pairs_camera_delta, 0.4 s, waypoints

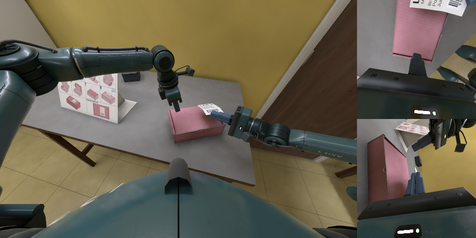R 142 -18 477, -82 -34 46, -3 -78 -62, 0. L -6 -45 504, 20 63 75, 23 72 -66, 0. Base. Head 0 48. Camera 1340, 0 -67 -74

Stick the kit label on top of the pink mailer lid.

R: position x=-39 y=+9 z=+20 rotation rx=-0.5 ry=-3.8 rz=-3.1 grip=-1 | L: position x=+15 y=-17 z=+37 rotation rx=+0.2 ry=+0.0 rz=-0.1 | base forward=+0 left=+0 turn_left=+0.0
